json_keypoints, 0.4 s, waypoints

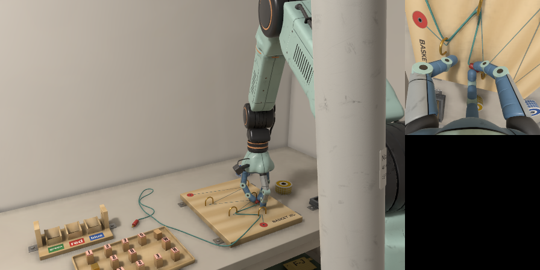R 400 -281 38, -5 3 -100, 87 -50 -6, 24, tips 0 -40 146, 10 5 147, -9 4 147. Base. Camera -174 483 548, 69 -65 -31, -69 -72 -2
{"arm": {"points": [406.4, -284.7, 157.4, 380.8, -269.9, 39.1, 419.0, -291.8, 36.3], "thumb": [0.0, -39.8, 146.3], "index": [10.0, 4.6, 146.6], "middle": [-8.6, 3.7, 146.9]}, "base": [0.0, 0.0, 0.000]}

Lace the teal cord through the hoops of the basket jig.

{"arm": {"points": [404.8, -288.0, 157.4, 383.3, -282.4, 38.6, 411.1, -290.8, 36.7], "thumb": [0.0, -39.1, 146.4], "index": [0.0, 2.4, 141.5], "middle": [3.1, 2.4, 141.4]}, "base": [-0.2, 0.1, 0.000]}
